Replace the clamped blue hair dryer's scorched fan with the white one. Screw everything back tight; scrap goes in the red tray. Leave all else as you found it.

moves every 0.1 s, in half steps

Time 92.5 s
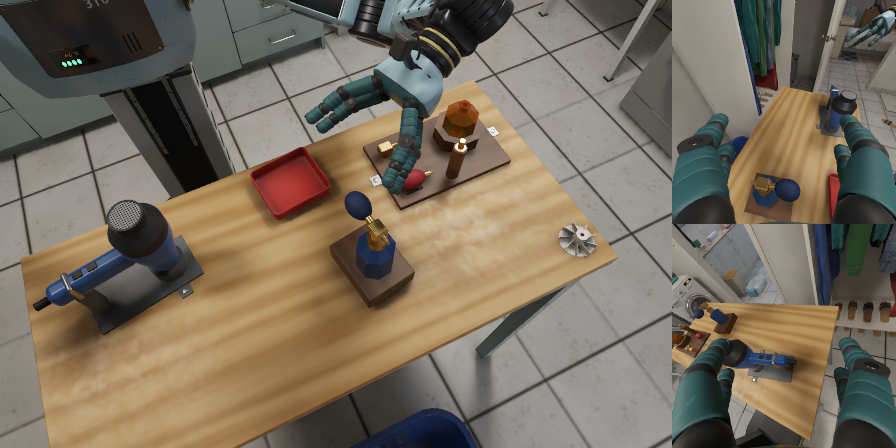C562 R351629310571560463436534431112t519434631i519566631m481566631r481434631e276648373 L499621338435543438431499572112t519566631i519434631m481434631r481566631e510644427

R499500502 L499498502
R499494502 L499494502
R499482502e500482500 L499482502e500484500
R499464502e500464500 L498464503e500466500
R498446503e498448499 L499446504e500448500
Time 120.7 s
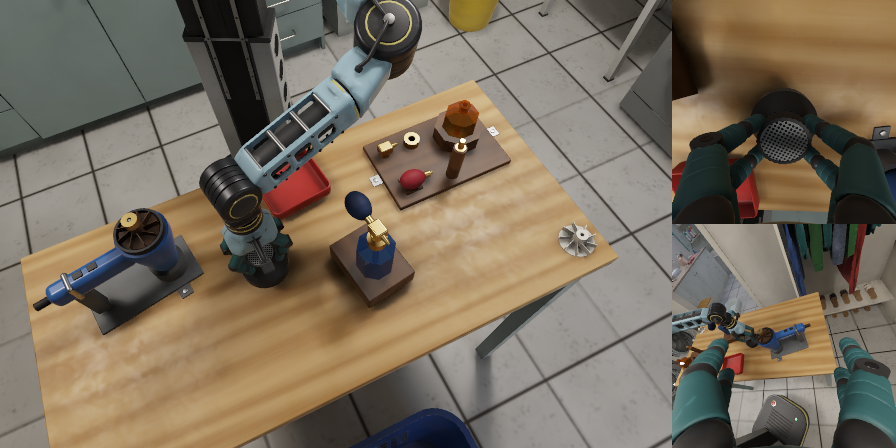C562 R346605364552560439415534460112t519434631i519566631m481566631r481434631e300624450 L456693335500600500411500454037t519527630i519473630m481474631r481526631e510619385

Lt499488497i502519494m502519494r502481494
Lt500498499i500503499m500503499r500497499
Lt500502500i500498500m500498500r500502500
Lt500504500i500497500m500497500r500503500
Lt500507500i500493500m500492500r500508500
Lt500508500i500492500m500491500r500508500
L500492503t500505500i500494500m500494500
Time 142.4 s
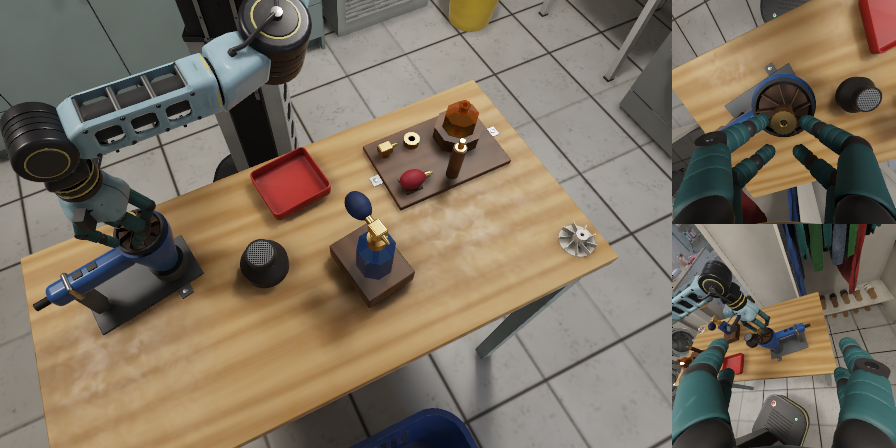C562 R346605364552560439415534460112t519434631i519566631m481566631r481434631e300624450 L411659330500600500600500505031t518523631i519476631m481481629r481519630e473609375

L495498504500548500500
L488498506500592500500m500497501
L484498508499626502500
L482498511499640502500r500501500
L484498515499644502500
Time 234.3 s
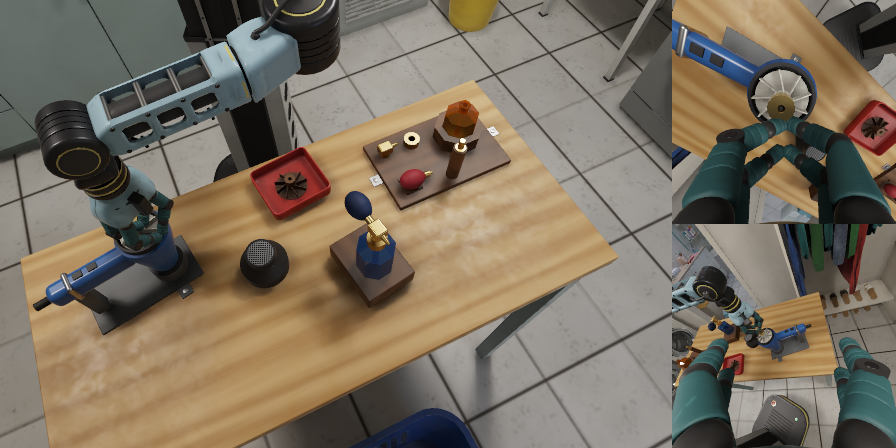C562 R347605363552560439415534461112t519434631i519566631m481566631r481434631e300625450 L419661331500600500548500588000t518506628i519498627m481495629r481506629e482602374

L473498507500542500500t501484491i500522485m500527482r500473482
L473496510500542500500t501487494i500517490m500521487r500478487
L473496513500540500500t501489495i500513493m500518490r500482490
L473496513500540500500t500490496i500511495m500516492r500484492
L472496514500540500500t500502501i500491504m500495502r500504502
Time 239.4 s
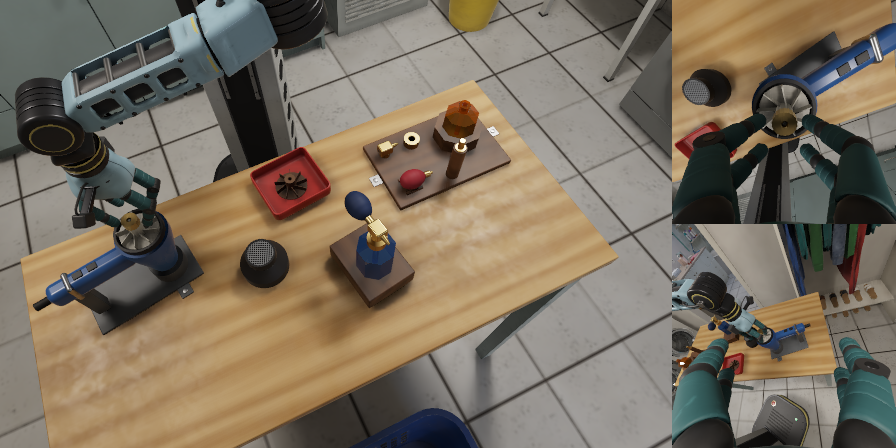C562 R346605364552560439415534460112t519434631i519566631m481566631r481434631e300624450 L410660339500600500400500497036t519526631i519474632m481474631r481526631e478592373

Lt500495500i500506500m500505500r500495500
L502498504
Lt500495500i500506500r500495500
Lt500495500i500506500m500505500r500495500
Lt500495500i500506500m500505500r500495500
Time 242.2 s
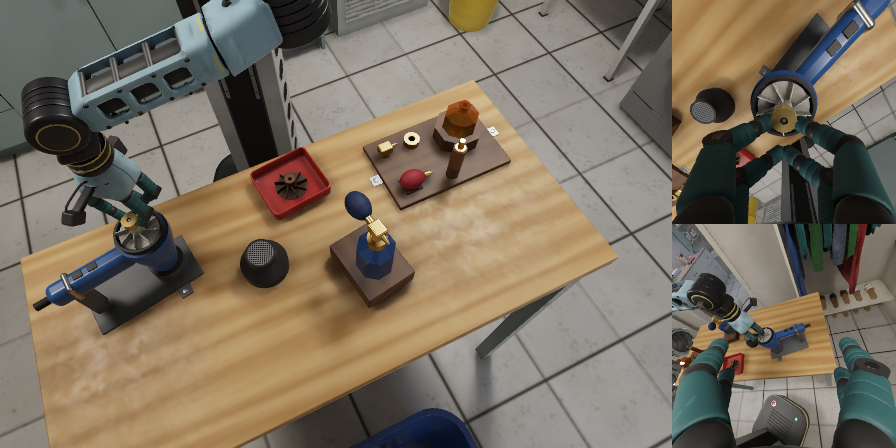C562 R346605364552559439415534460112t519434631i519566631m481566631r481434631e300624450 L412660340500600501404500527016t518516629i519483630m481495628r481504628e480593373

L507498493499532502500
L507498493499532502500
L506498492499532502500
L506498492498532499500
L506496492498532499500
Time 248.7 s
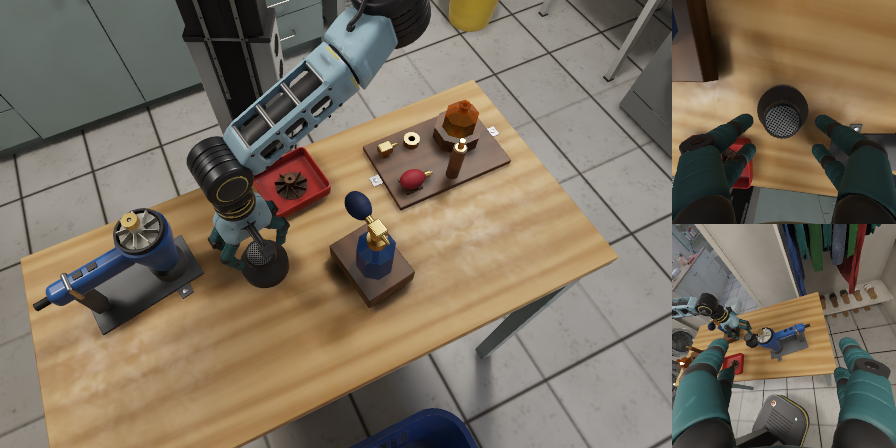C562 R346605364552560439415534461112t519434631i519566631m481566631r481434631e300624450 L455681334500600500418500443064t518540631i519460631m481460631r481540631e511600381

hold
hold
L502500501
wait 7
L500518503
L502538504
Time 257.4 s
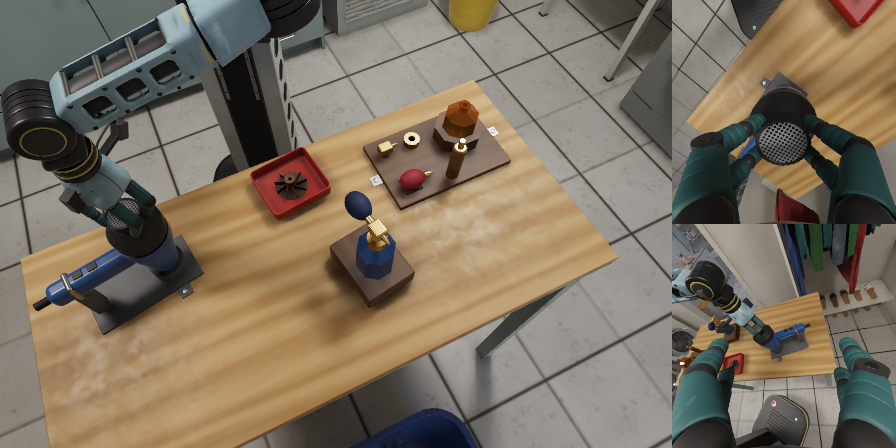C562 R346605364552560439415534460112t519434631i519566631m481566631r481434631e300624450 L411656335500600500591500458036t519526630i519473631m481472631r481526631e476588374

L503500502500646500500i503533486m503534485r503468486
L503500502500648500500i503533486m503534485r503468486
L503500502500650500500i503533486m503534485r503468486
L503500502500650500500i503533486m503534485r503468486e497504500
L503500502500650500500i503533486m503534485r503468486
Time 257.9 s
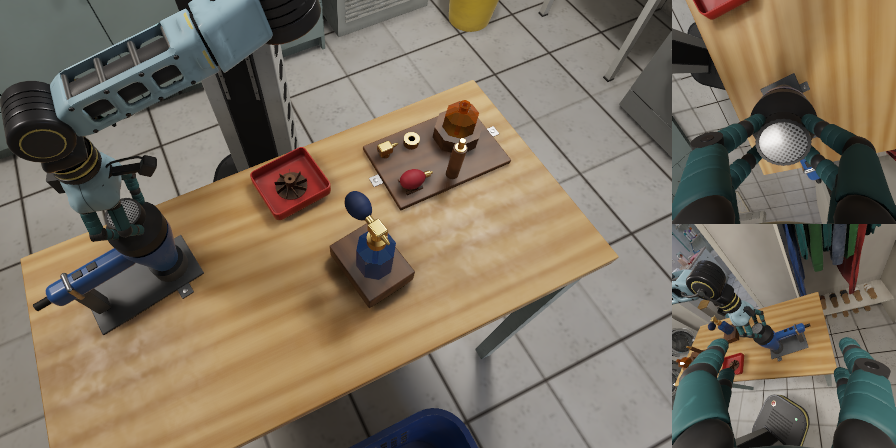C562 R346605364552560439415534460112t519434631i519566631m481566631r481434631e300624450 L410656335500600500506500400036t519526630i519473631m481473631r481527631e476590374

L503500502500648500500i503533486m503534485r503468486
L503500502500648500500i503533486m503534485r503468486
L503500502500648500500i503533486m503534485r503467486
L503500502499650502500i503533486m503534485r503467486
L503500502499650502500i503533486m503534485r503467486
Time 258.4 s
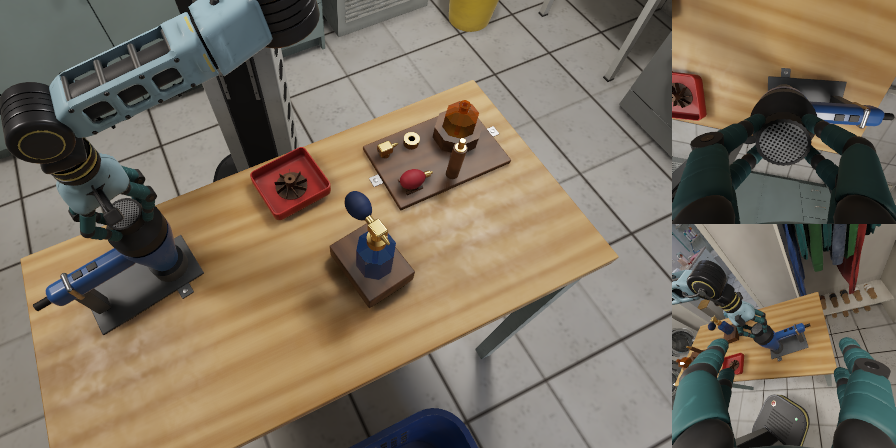C562 R346605364552560439415534460112t519434631i519566631m481566631r481434631e300624450 L410656334500600501415500447036t519526630i519473631m481473631r481527631e476592373

L503500502499650502500i503533486m503534485r503467486
L503500502500648500500i503533486m503534485r503467486
L503500502500648500500i503533486m503535485r503467486
L503500502499648502500i503533486m503535485r503467486
L503500502499650502500i503534485m503535484r503467485
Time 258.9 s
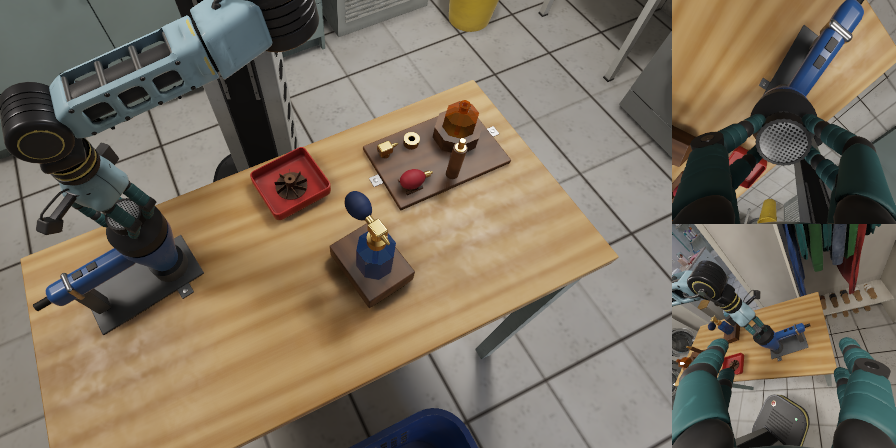C562 R346605364552560439415534460112t519434631i519566631m481566631r481434631e300624450 L410656335500600500412500548036t519526630i519473631m481473631r481527631e476593373

L503500502499650502500t499483495i503528490m503529489r503472490
L503500502500650500500t499493498i501511497m501511497r501489497
L503500502500644500500t500501500i500499500m500499500r500501500
L503500502500606500500t500503500i500497500m500497500r500503500
Lt500504500i500496500m500495500r500504500
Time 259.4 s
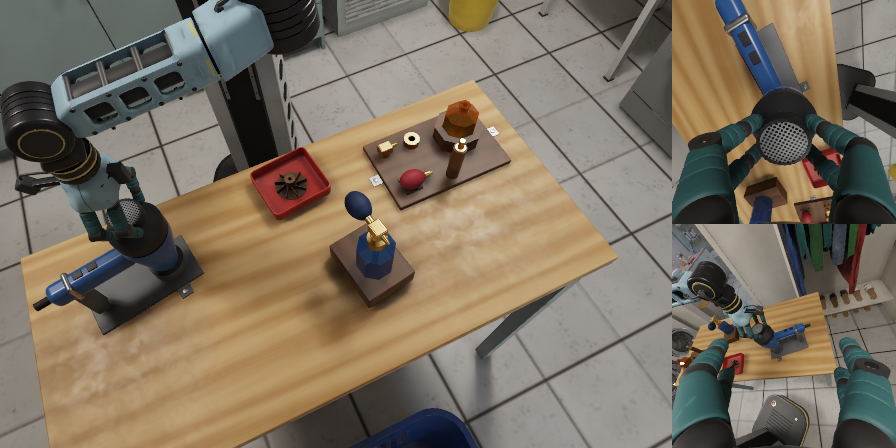C562 R346605364552560439415534460112t519434631i519566631m481566631r481434631e300624450 L410656335500600500489500599042t519529630i519470631m481470631r481530631e476594373

Lt500506500i500495500m500494500r500505500
L503500502500500500500m500496500
L503498502500458500500
L502498501499410502500t499501501r500501500
L502498501499372502500e497492500
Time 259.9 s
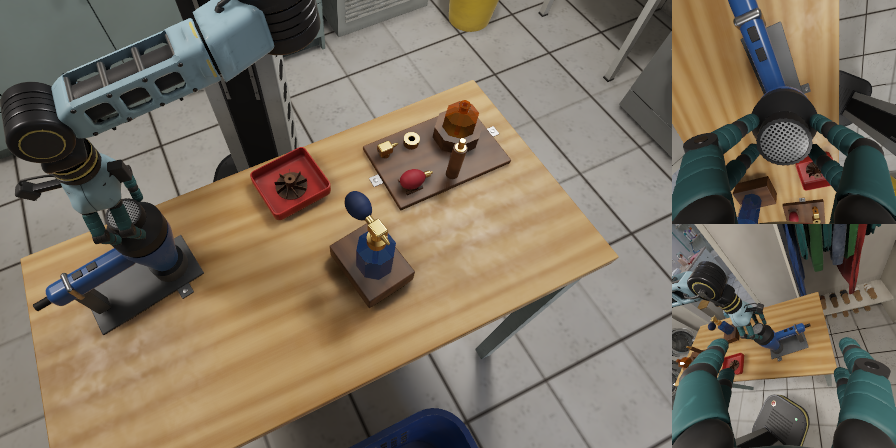C562 R346605364552560439415534460112t519434631i519566631m481566631r481434631e300624450 L410656334500600500465500594052t519534631i519466631m481466631r481534631e476594373

L502500501500354500500
L503500502500350500500
L503498502500348500500
L503498502500348500500
L503498502500348500500
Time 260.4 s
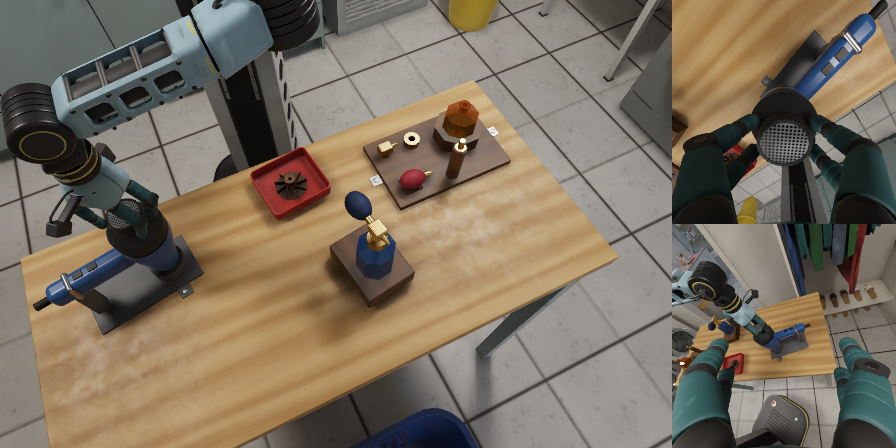C562 R346605364552560439415534460112t519434631i519566631m481566631r481434631e300624450 L410657334500600500401500514052t518534631i519466631m481466631r481534631e476593373

L503498502500348500500
L503498502498350499500
L503498502498350499500
L503500502500350500500
L502500504500348500500e496488502
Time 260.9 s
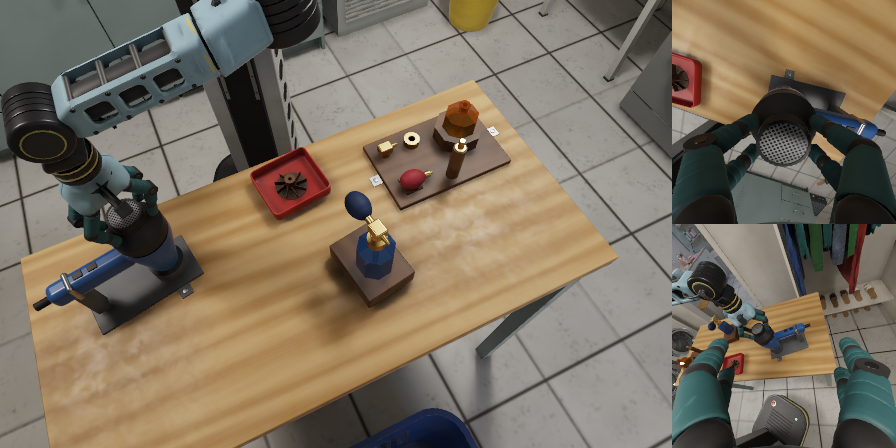C562 R346605364552560439415534460112t519434631i519566631m481566631r481434631e300624450 L411657334500600500442500419052t518534631i519466631m481466631r481534631e476592373

L502500504500348500500
L502498504500348500500
L502498504500348500500
L505498504500348500500
L503498502500348500500
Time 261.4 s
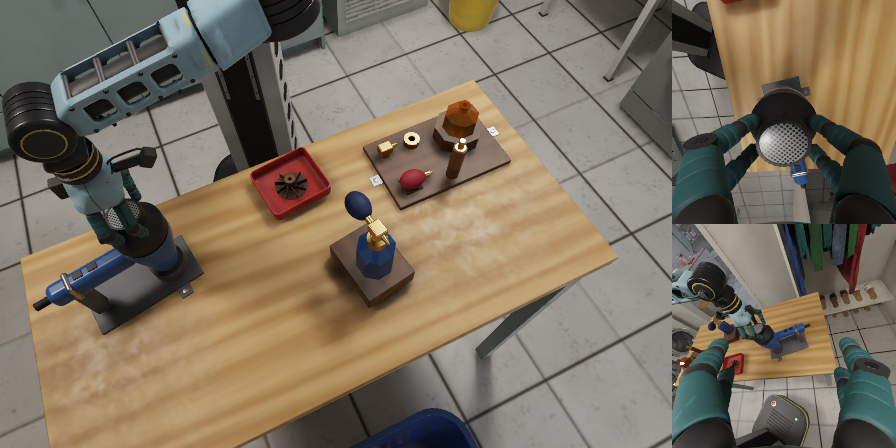C562 R346605364552560439415534460112t519434631i519566631m481566631r481434631e300624450 L411657335500600500546500411052t518534631i519466631m481466631r481534631e476590374

L502498501500348500500
L500498503500354500500t500495500i500505500m500505500r500495500
L500498503500394500500
L500498503500440500500t500495500i500505500r500495500
Lt500495500i500505500m500505500r500495500
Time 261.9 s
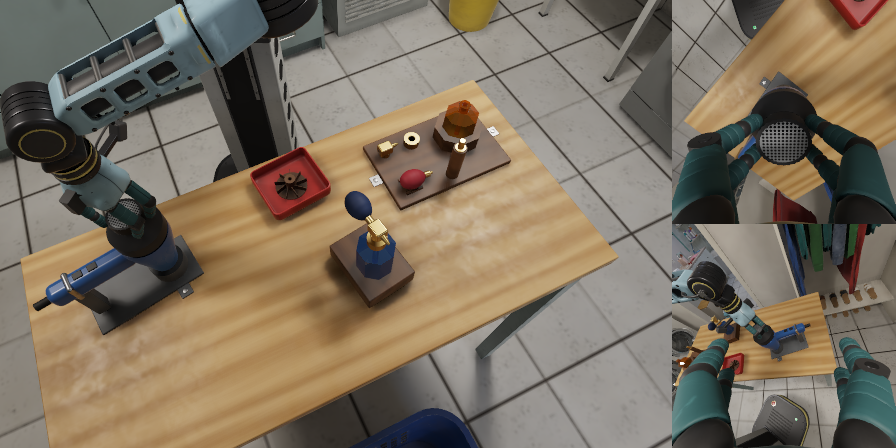C562 R346605364552560439415534460112t519434631i519566631m481566631r481434631e300624450 L410656335500600500595500470043t518529631i519470631m481470631r481529631e475588374

L503500502t500499500i500505500r500495500
Lt500499500i500501500m500501500r500499500
Lt500490497i500515496m500514497r500486497
Lt500479493i500530489m500529490r500471490
Lt500472489i500540481m500539482r500461481
Lt500474490r500462482
Lt500476491i500537483m500537483r500464483
L502498504500522500500t500477492i500536484m500535485r500466485
L502498504500566500500t499478492i500535485m500534485
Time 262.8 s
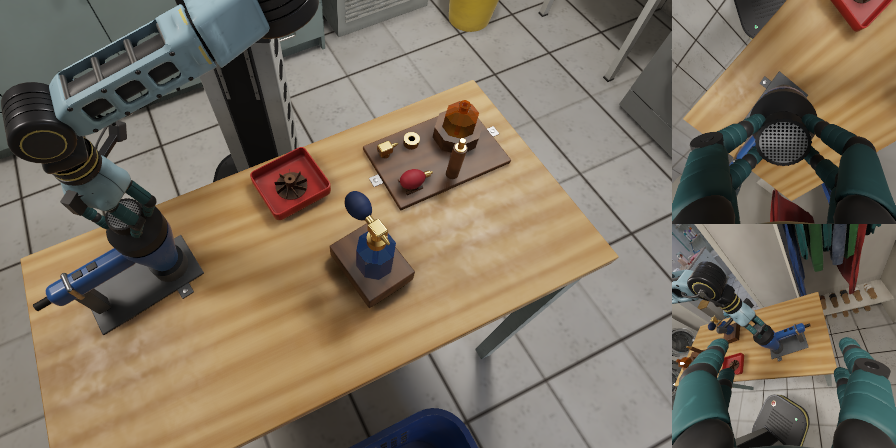C562 R346605364552560439415534460112t519434631i519566631m481566631r481434631e300624450 L410657335500600500595500469036t519526630i519473631m481473631r481526631e476588374

L502498504500608500500t499480493i500532487m500531487r500469487
L502498504500636500500t499484496i500526491m500525491r500475491
L502498504500646500500t499482494i500530488m500529489r500472489
L502498504500648500500t499480493i500533486m500532487r500469487
L502498504500648500500t499478493i500535485m500534486r500467486
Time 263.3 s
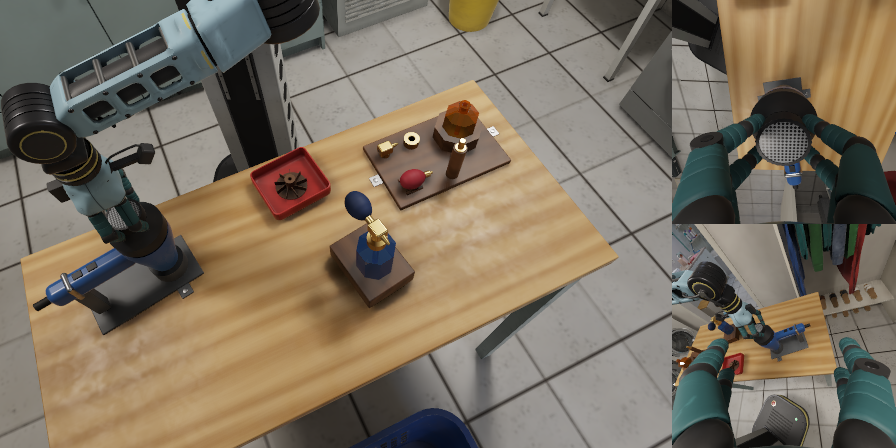C562 R346605363552560439415534460112t519434631i519566631m481566631r481434631e300625450 L410657335500600500535500406037t519526630i519473631m481473631r481526631e476590374

L502498504500648500500r500467485
L504498505500650500500
L504498505499650502500m500533486r500467486
L505498504499650502500
L505498504499648502500t500479493i500533486r500468486
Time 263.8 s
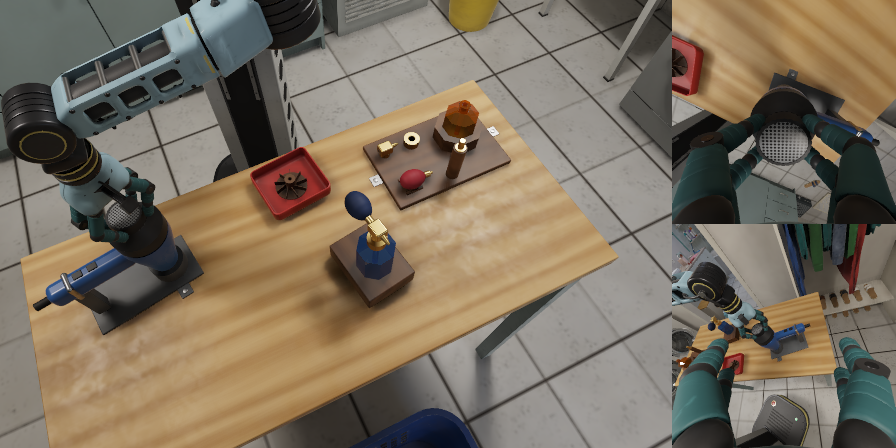C562 R346605363552560439415534461112t519434631i519566631m481566631r481434631e300625450 L410657335500600500434500425036t519526630i519473631m481473631r481526631e477592373

L505498504500648500500
L505498504500648500500
L505498504500650500500t499479493m501532487
L503498502500650500500
L503498502499650502500
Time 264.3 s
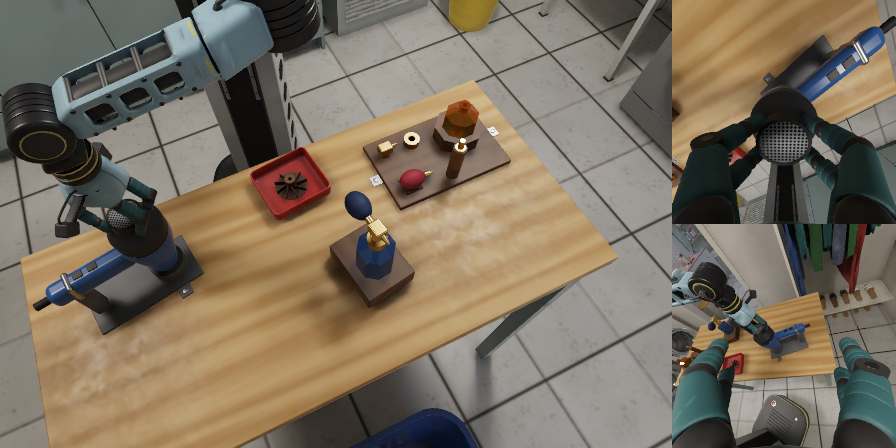C562 R346605364552560439415534461112t519434631i519566631m481566631r481434631e300624450 L410657335500600500402500521036t519526630i519473631m481474631r481526631e477593373

L503498502499648502500
L503498502499648502500
L503498502500648500500
L503498502500648500500t499488497i500519494m500518494r500482494
L503498502500650500500t500499500i500502500m500502500r500498500e497500500
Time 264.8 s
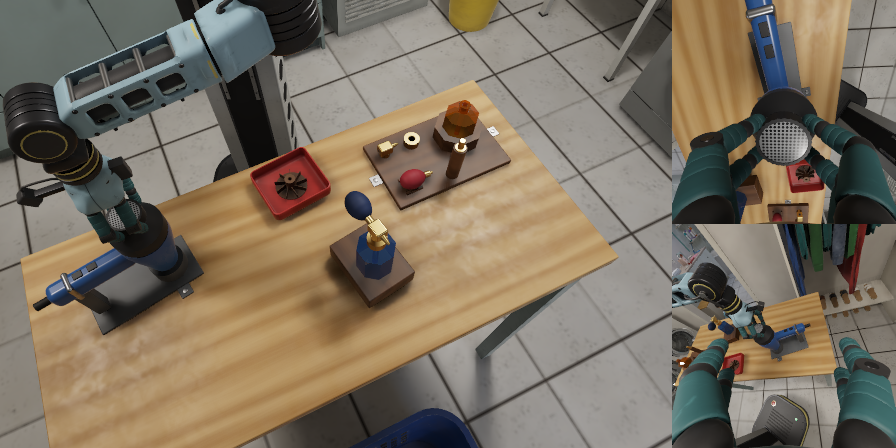C562 R346605364552560439415534460112t519434631i519566631m481566631r481434631e300624450 L410657335500600500472500596037t519526630i519473631m481473631r481526631e477594373

L503498502500628500500t500502500i500498500m500498500r500502500
L503498502500584500500t500504500i500497500m500497500r500504500
Lt500506500i500495500m500495500r500506500
L503500502t499506500i500495500m500494500
L503500502500480500500i500497500m500496500
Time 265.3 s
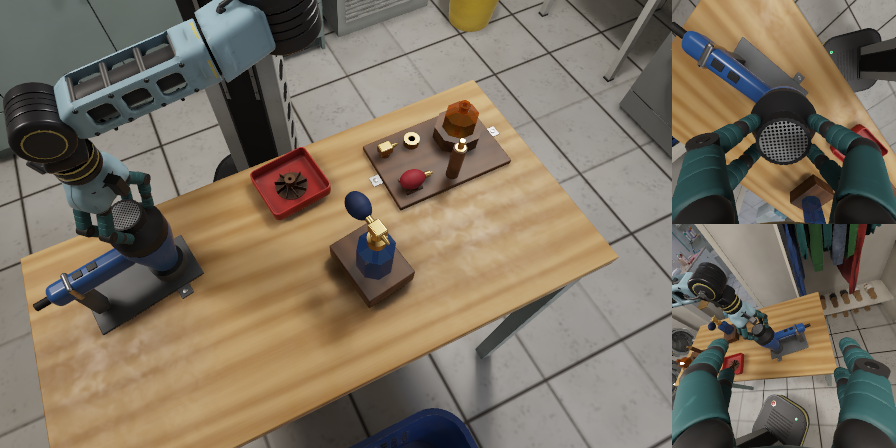C562 R346605364552560439415534460112t519434631i519566631m481566631r481434631e300624450 L411657335500600500529500596049t519533631i519467631m481468631r481532631e477594373

L503500502500432500500t499501500m500498500
L503498502500388500500
L503498502500362500500
L503498502500352500500
L502500504500350500500
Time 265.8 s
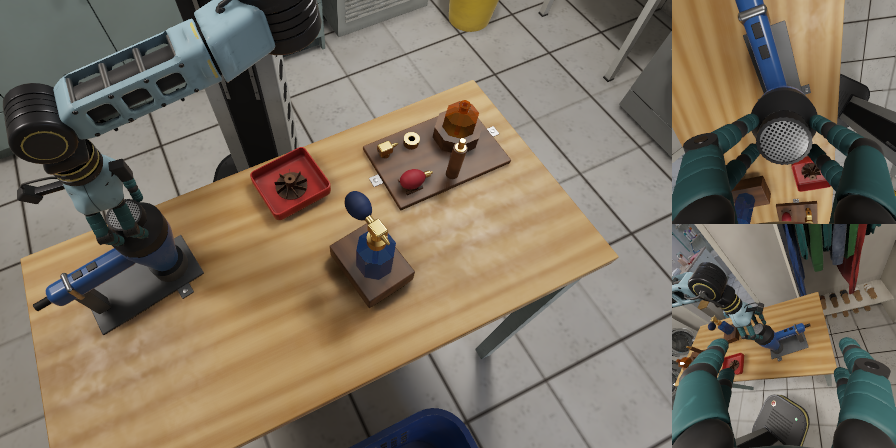C562 R346605364552560439415534460112t519434631i519566631m481566631r481434631e300624450 L411657335500600500459500591052t518534631i519466631m481466631r481534631e477594373

L500498503500348500500
L500498503500348500500e496488502
L502498501498348499500
L503498502498348499500
L503498502498348499500
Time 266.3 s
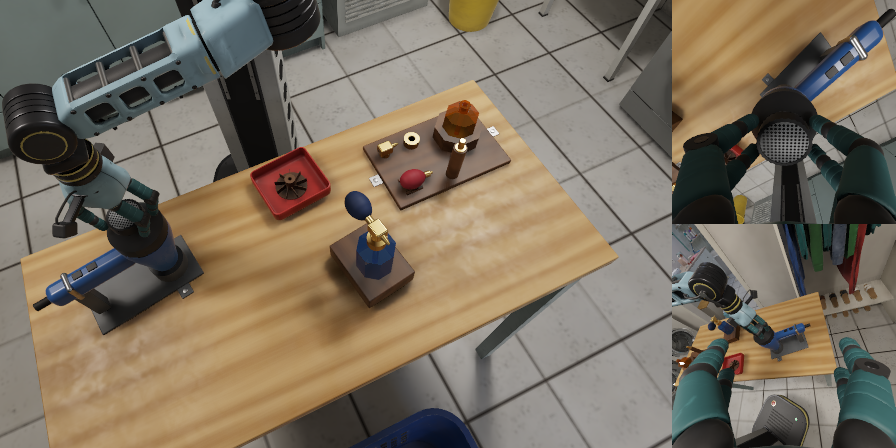C562 R346605364552560439415534460112t519434631i519566631m481566631r481434631e300624450 L410657335500600500400500505052t518534631i519466631m481466631r481534631e476592373

L502500504499348502500
L502500504499348502500
L503500502500348500500
L502498501500348500500
L502498501500350500500
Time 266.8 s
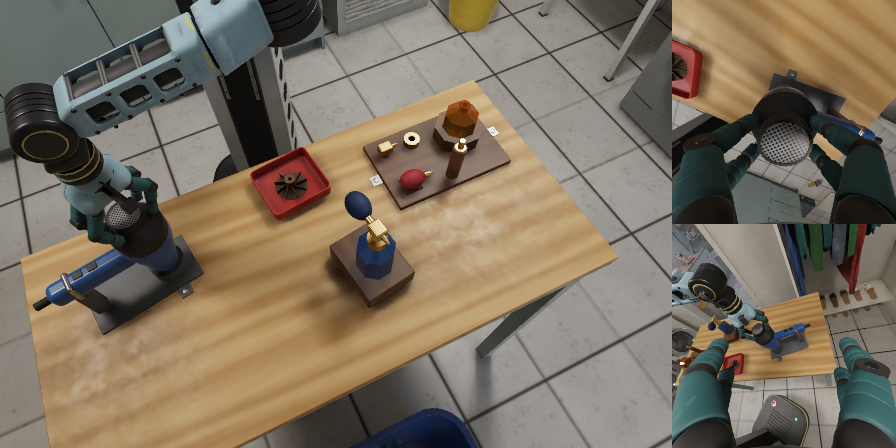C562 R346605364552560439415534460112t519434631i519566631m481566631r481434631e300624450 L411657335500600500450500414052t518534631i519466631m481466631r481534631e476591373

L502498501500350500500
L503498502500350500500
L503498502500348500500
L503498502500348500500
L503500502500370500500t500489500i500511500m500511500r500489500
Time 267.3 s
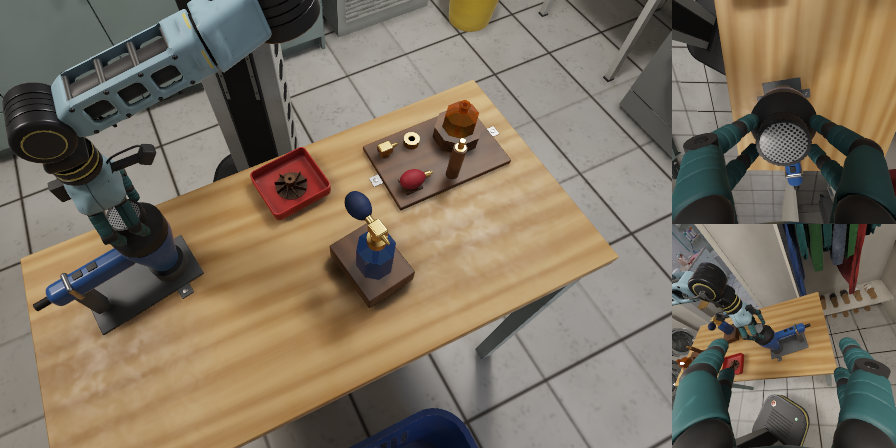C562 R346605364552560439415534460112t519434631i519566631m481566631r481434631e300624450 L411657335500600500553500415052t518534631i519466631m481466631r481534631e476590374

L503500502500416500500t500491499i500514498m500514498r500486498
Lt500498500i500503500m500503500r500497500
Lt500491498i500515496m500516496r500485496
Lt500474491i500538483m500539483r500462483
Lt500461480i500554463m500555463r500446463
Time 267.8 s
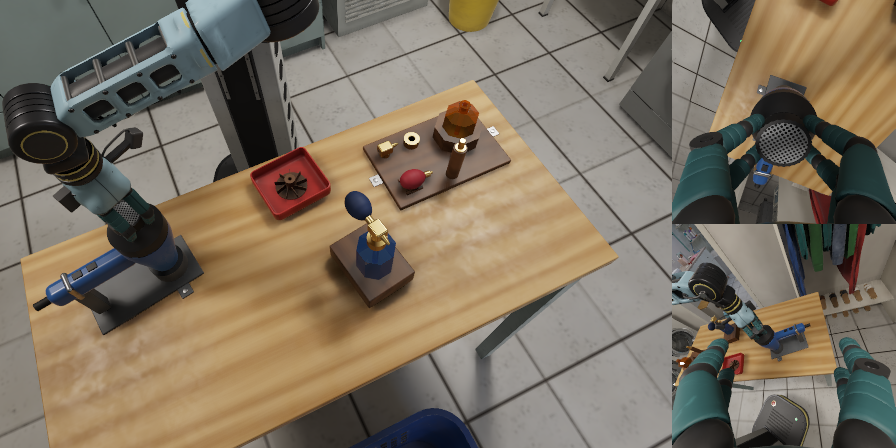C562 R346605364552560439415534460112t519434631i519566631m481566631r481434631e300624450 L411657335500600500580500440037t518526630i519473631m481472631r481527631e476590374

Lt500461478i500555459m500555459r500445459
hold
Lt499464480
L502496501500500500500
L502496501500504500500
L502498501500538500500
L502498501500580500500
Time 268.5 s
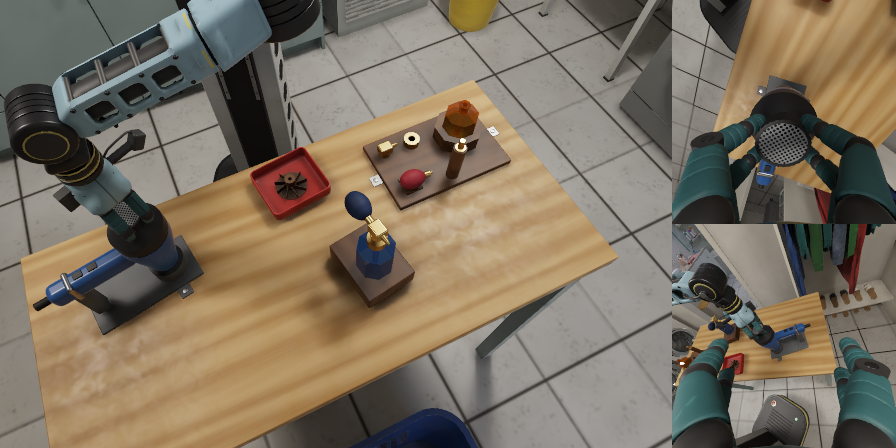C562 R346605364552560439415534460112t519434631i519566631m481566631r481434631e300624450 L411657335500600500573500432034t520524629i519474631m481473631r481526631e476590374

L502498501500614500500
L502498501500628500500
L502498501500632500500
L500498503500632500500
L502498504498634499500
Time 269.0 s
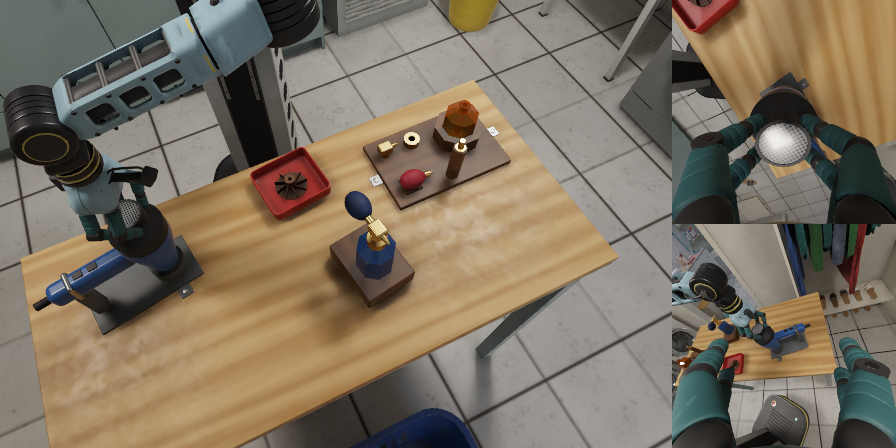C562 R346605364552560439415534460112t519434631i519566631m481566631r481434631e300624450 L411657334500600500491500400034t520524629i519474631m481473631r481526631e476592373

L502498504500634500500
L502498504500634500500
L502498504500632500500
L502498504499634502500
L502498504499628502500
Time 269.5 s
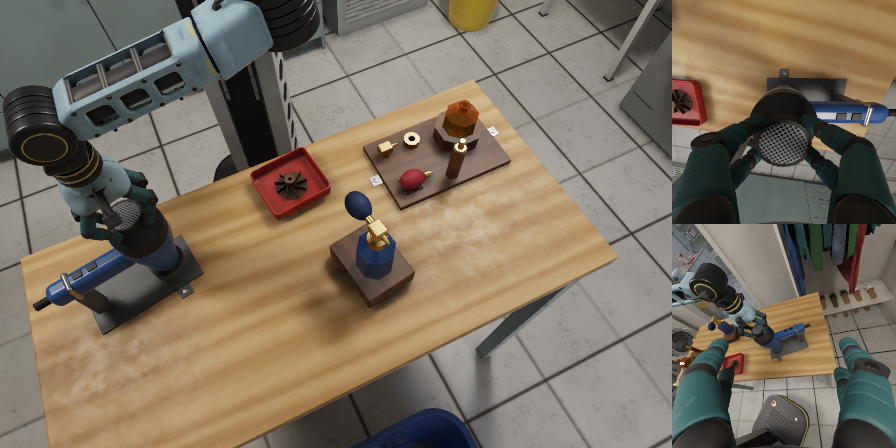C562 R346605363552560439415534461112t519434631i519566631m481566631r481434631e300625450 L410658334500600500413500450034t520524629i519474631m481473631r481526631e476593373

L502498504500596500500
hold
hold
hold
hold
hold
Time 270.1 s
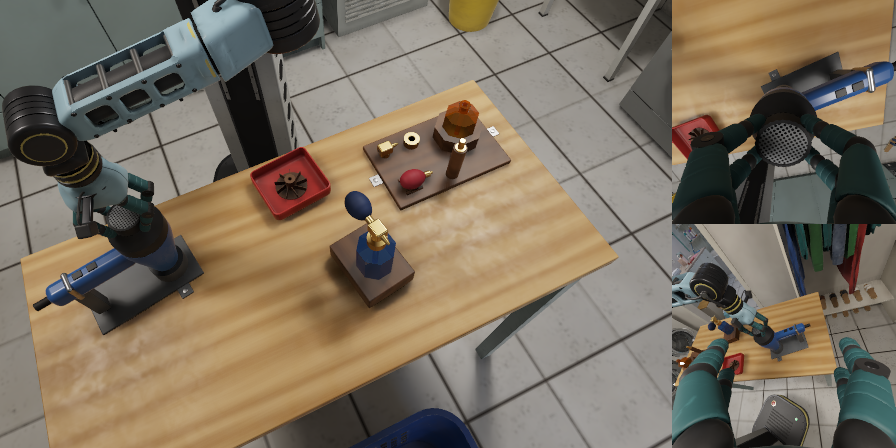C562 R346605363552560439415534461112t519434631i519566631m481566631r481434631e300625450 L410658334500600500402500480034t520524629i519474631m481473631r481526631e476593373

L503498502499514502500
L503498502499528502500t499465481i501554458m501554458r501446458
L502498504500540500500
L502498504500544500500
L502496504500544500500i501554459m501554459r501446459
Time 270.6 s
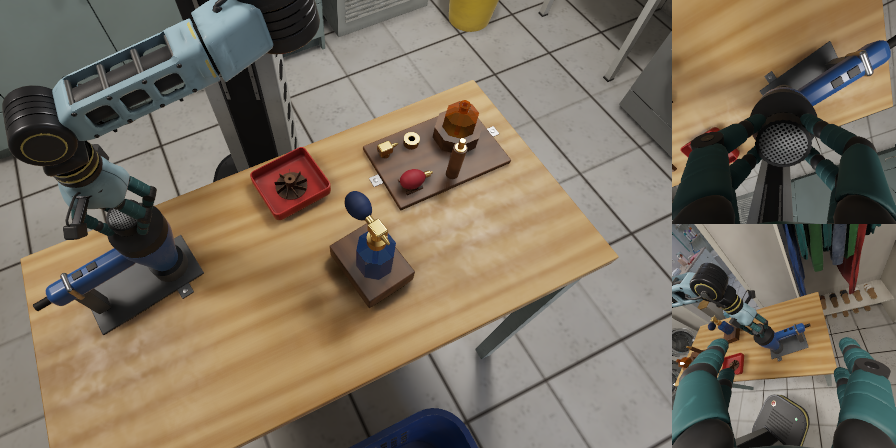C562 R346605364552560439415534461112t519434631i519566631m481566631r481434631e300625450 L410658334500600500400500502034t520524629i519474631m481473630r481526631e476594373

L502496504499544502500
L502496504499544502500
L502496504500544500500t498465482i501554459m501554459r501446459
L502496504500544500500i501554459m501554459r501446459
L502496504500544500500i501554459m501554459r501446459e494494501
